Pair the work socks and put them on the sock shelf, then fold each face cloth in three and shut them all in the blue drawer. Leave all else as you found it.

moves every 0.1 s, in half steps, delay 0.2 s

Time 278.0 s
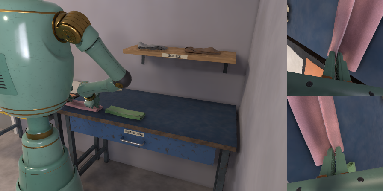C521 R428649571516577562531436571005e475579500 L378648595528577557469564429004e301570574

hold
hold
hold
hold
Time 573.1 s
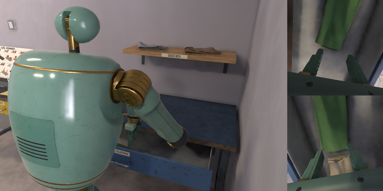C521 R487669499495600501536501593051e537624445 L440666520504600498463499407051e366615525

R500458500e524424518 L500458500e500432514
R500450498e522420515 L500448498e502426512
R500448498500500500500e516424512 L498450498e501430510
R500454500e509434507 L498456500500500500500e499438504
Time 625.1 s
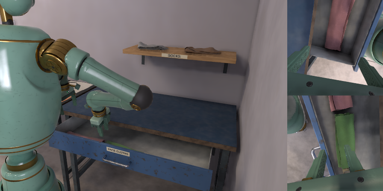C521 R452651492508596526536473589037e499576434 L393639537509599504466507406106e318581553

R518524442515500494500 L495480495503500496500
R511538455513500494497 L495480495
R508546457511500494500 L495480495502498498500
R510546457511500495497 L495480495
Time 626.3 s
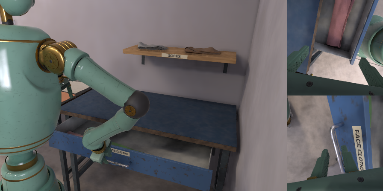C521 R460674469518586548532448579028e495575416 L390626534514599509468513406110e316574557

R500500498500500500500
R500498500
hold
hold
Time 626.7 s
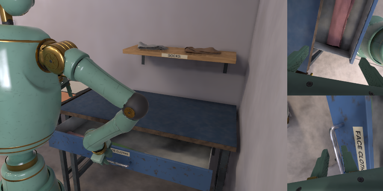C521 R460675469519585549532447579028e494577417 L389625534514598510469514406110e316573557

hold
R501510504500500500497e500506512
R503520510
R504522515
R506520513
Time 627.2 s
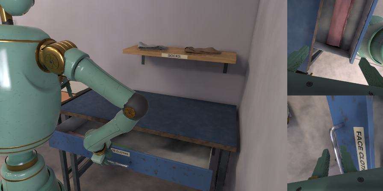C521 R460677470519585549532447579025e495578418 L389625534514599510469514406110e316573557

R505518511
R503514508
R501512506498500500503
R501510506
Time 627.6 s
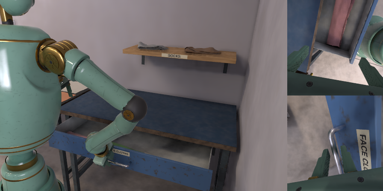C521 R461681473519585549532447579025e493581420 L389625534514599510469514406110e316573557

R499506504500500500496
hold
hold
R500500498500500500496
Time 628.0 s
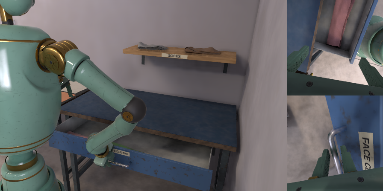C521 R462683474519585549532448579024e493583421 L389625534514599510469514406110e316573557

hold
R500498500500500500496
hold
R500500500500500500496
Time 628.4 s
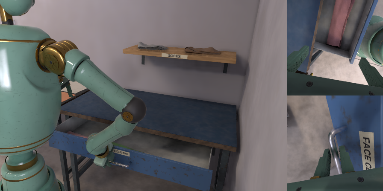C521 R462683474519585549532448579016e493583421 L389625534514599510469514406110e316573557

hold
R500500498500500500497
hold
hold
R500500498500500500497
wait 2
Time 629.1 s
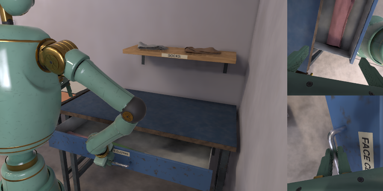C521 R462683474519585549531448579012e493582421 L389625534514599510469514406110e316573557

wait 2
R502500502
R503500508502502500500
R508500517504502501500
R510500526504502501500
R512500530506502499500
R514500532506502499500
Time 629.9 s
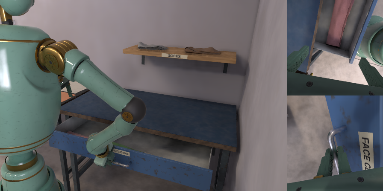C521 R462683475519585550531447579012e493583421 L389625534514598510469514406110e316573557

R513500534506502499500
R517500539507502497500
R518500543508502497500
R519498547508502497500
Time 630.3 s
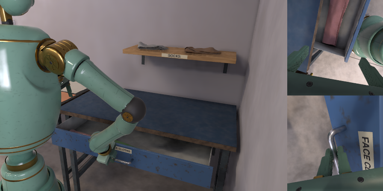C521 R464683481519583552530444577012e493583423 L389625534514598510469514406110e316573557

R519498549508502497500
R521498552510502497500
R523498552510502497500
R523498552511502495500
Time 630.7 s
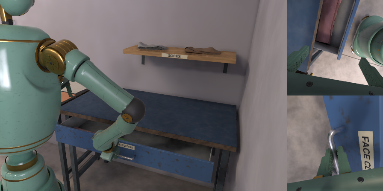C521 R467683489521580556529440575012e492585426 L389625534514598510469514406110e316573557

R521498550511502495500
R521498550508502497500
R519498547508502497500
R518496543508502497500
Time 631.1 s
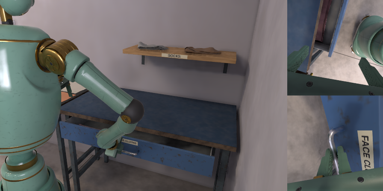C521 R472683500523575562528434570012e491588429 L389625534514598510469514406110e316573557

R517496537508502497500
R515496535
R514496530506502499500
R514496526506502499500
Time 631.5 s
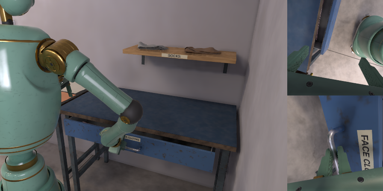C521 R475683509524571566526430566012e490590432 L389625534514599510469514406110e316573557

R513498524506502499500
R511498522505504497500
R510498516
R507498509502502500500
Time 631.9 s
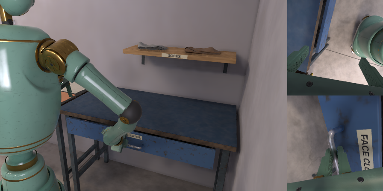C521 R477683514524569568526427564012e489591435 L389625534514598510469514406110e316573557

hold
hold
hold
R505498507
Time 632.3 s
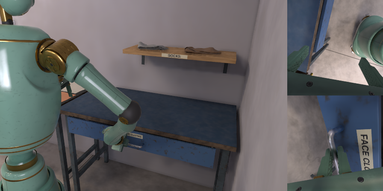C521 R478683516526568569526427563012e488592435 L389625534514599510469514406110e316573557

R507498509
R508498511
R508496513
R508496513
R508496513
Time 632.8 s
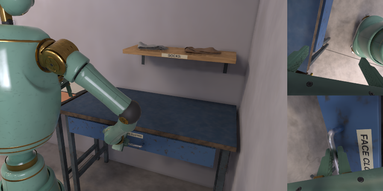C521 R478683517526568569526427563012e488592436 L389625534514598510469514406110e316573557

R508496511
R508496511
R509496509
R507496509
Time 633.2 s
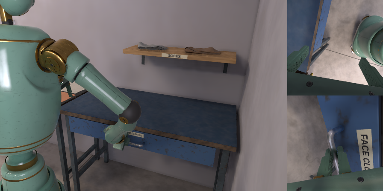C521 R479683519526568569526427563012e488592437 L389625534514598510469514406110e316573557

R507496507
R507496507
R507496507
R509496507
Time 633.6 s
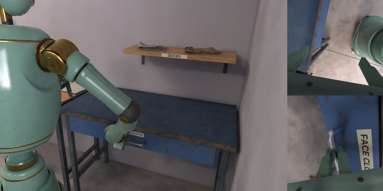C521 R480683520525568569526427563012e488592438 L389625534514599510469514406110e316573557

R509496507
R509496507
R509496507
R509496509
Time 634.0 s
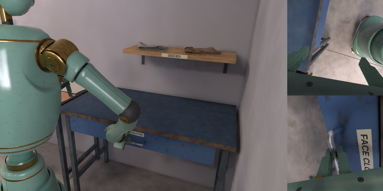C521 R480683521525568569526427563012e488593439 L389625534514598510469514406110e316573557

hold
R510496512
R502498500
hold
R502498500500500500500
hold
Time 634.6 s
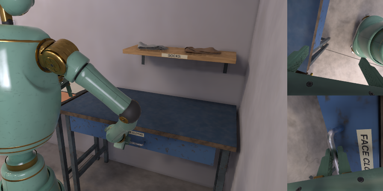C521 R480683521526568569526427563012e488593438 L389625534514599510469514406110e316573557

hold
hold
R504496501502502500513
hold
R502498500502502500500
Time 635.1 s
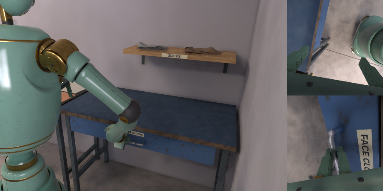C521 R480683521525568569525427563012e488593439 L389625534514599510469514406110e316573557

R499498496502502500500
R494486485
R489474476
R488470470
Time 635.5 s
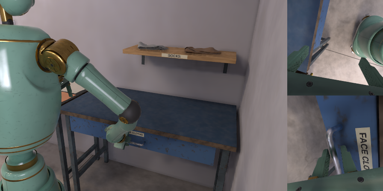C521 R480682521526567569526426562025e488593438 L389625534514599509469514406110e316573557

R486468468500500500537
R485450462491498505500
R483432453480498511500
R479424448476498513500
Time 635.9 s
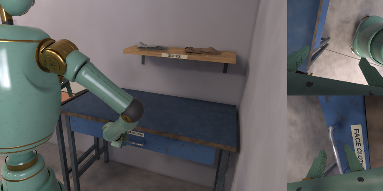C521 R478676515526567569526426562040e491589432 L389625534514599509469514406110e316573557

R479422450476496513539
R475420462474496514500
R471418474472498514500
R471416480472498514500
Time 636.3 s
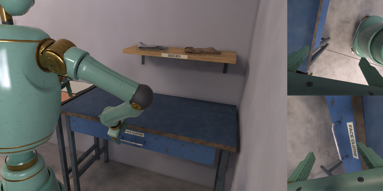C521 R473658502518581555531442575101e499573426 L389625534514599510469514406110e316573557

R472418482473498516509
R479432489478498513500
R486450498485498508500
R488458502487498508500
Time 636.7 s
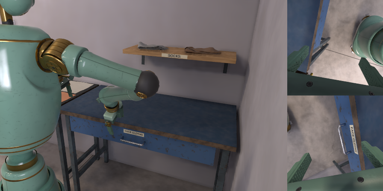C521 R467640498508592538535462585110e503560425 L389625534514599510469514406110e316573557

R490462503489498508500
R492476501493500505500
hold
hold
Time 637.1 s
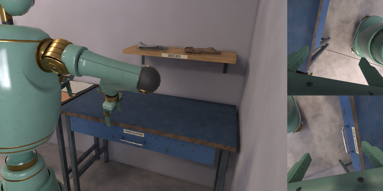C521 R465631498502596529536472589110e504557426 L389625534514599510469514406110e316573557

hold
R500500500
hold
R502500500
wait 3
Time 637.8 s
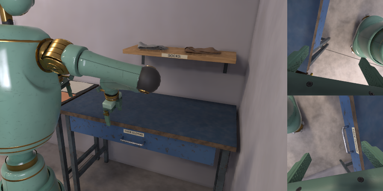C521 R465631498502596529536472589110e504557426 L389625534514599510469514406110e316573557

hold
hold
hold
hold
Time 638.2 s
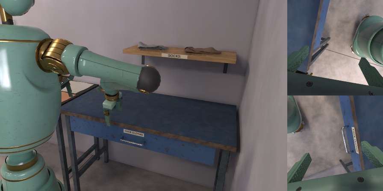C521 R465631498502596529536472589110e504557426 L389625534514599510469514406110e316573557

hold
hold
hold
hold
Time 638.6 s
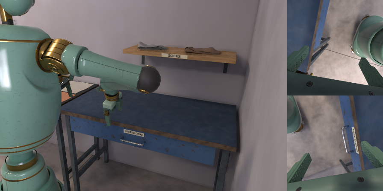C521 R465631498502596529536472589110e504557426 L389625534514599510469514406110e316573557

done
